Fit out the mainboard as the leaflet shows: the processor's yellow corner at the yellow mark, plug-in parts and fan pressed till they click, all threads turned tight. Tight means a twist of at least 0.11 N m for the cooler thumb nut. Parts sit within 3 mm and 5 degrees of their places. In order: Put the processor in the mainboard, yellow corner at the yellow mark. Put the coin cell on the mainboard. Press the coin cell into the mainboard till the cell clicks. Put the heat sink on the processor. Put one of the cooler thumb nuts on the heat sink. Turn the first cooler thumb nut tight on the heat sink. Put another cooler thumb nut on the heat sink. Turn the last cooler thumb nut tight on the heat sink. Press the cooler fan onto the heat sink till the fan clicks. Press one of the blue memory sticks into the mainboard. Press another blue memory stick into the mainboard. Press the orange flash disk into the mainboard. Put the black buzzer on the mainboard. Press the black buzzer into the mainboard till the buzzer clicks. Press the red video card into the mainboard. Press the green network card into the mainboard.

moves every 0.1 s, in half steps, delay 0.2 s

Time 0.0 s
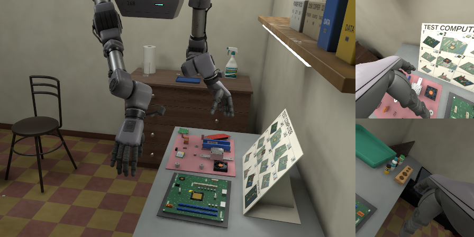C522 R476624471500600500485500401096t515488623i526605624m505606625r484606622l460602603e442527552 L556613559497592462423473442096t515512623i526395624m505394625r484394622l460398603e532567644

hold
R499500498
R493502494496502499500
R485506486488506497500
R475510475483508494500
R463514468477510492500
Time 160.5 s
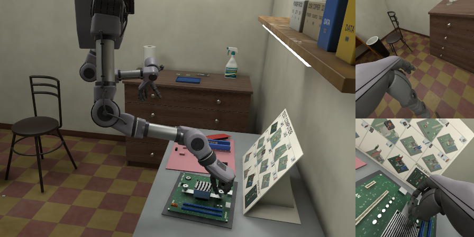C522 R551661489500600501594500465005t514532624i522560626m505544563r488542556l472540551e449597507 L476640684538592507576473441096t515512623i526395624m505394625r484394622l460398603e400594639

R496500501498596501500
R496500501498596501500
R498500501498594501500
R498500501498592501500
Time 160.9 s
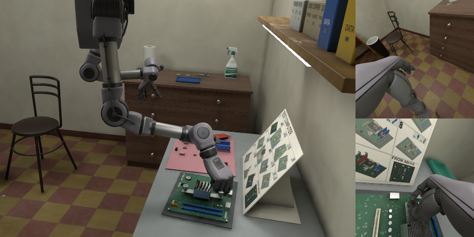C522 R550661489501600501552501415006t514532624i522560626m505544563r488542555l472540551e458599519 L476640684538592507576473441096t515512623i526395624m505394625r484394622l460398603e400594639

R498500501500592502500
R498500501500592502500
R500500502500594502500
R499500504500592502500t504513496m500501500r500501500
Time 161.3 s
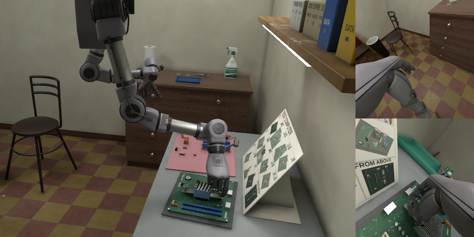C522 R550662489501600500488501401006t514531624i522560625m505544563r488542555l472540551e475596526 L476640684538592507576473441096t515512623i526395624m505394625r484394622l460398603e400594639

R500498502501594502500
R501498502501592502500
R501498502500574502500
R501498502500554502500
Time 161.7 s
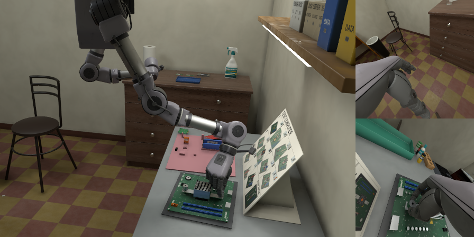C522 R550662490500600500430500429006t515531624i522560625m505545563r488543555l472540551e495586526 L476640684538592507576473441096t515512623i526395624m505394625r484394622l460398603e400594639

R500500502500530500500
hold
hold
hold
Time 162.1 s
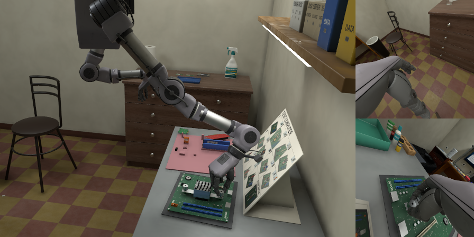C522 R550662490500600500410500456006t515531624i522560625m505545563r488543555l472540551e503580525 L476640684538592507576473441096t515512623i526395624m505394625r484394622l460398603e400594639

R500498500500500500500t501510497i499489496
Rt501503499i500496499
Rt500499500i500501500
hold
Ri500501500
Rt500499500
Rt500497500i500503500
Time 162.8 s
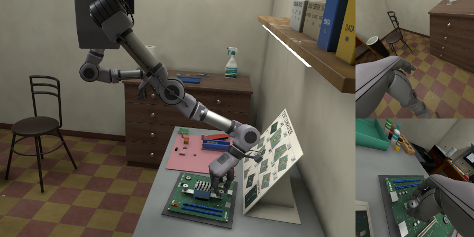C522 R550661490500600500410500456011t515528624i522562626m505545563r488543555l472540551e503580525 L476640684538592507576473441096t515512623i526395624m505394625r484394622l460398603e400594639

Rt500497500
Rm500500501
Rt501500500i500502500m500499505r500498504l500499504
R500500500500496500500t500501500m500498507r500497506l501498505
R500496498500478500500m500498508r500498507l501498506
R500492500500454500500m500500506r500499506l500499504
R496490499500426500500r500499505l500500503
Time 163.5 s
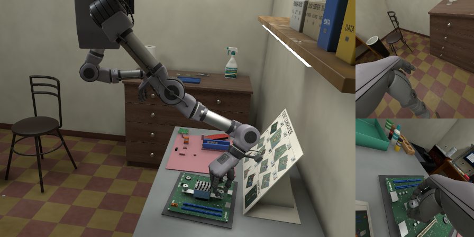C522 R551661490500600500411500454013t515527624i522566626m505544569r488541560l473538555e501581525 L476640684538592507576473441096t515512623i526395624m505394625r484394622l460398603e400594639

R496488499500402500500m500500502l500500502
R497490497500390500500m500500501
R499492498500388500500
R499496496500388498500
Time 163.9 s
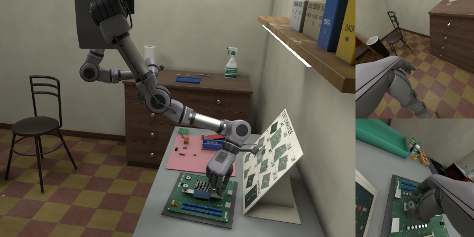C522 R550659490500600500450500414012t515527624i522566626m505543574r489540566l473538559e482594526 L476640684538592507576473441096t515512623i526395624m505394625r484394622l460398603e400594639

R501498496500386498500
R501500496499388498500
R502500499500390498500
R502500499500386498500
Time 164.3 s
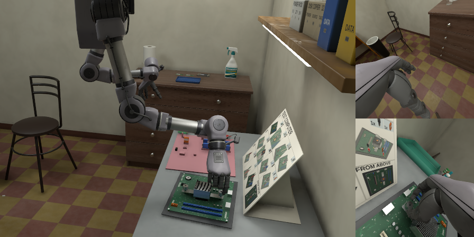C522 R550658489499600500526501403013t515527624i522566626m505544574r489540566l473538559e461599521 L476640684538592507576473441096t515512623i526395624m505394625r484394622l460398603e400594639

R503498497500388498500
R503500497502388499500
R504498499502390499500
R504498499503390497500
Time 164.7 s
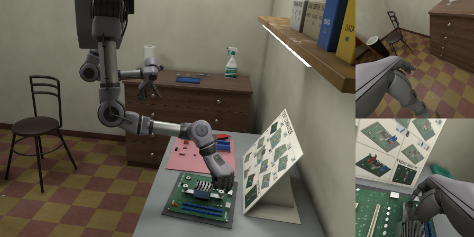C522 R550658489499600499587501451013t515527624i522566626m505544574r489540566l473538559e448597506 L476640684538592507576473441096t515512623i526395624m505394625r484394622l460398603e400594639

R504498499502392499500
R504500499502392499500
R506498501502396500500
R504502501504394501500
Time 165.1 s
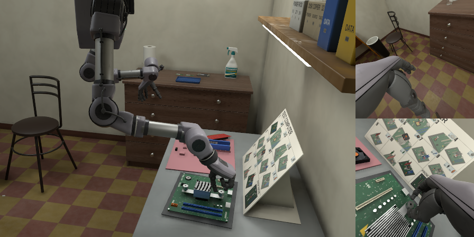C522 R551658489499600499597501526013t515527624i522566626m505544574r489540566l473538559e452589490 L476640684538592506576473441096t515512623i526395624m505394625r484394622l460398603e400594639

R506504501504390501500
R506506501504388499500
R503508503502390500500
R503510505502406500500
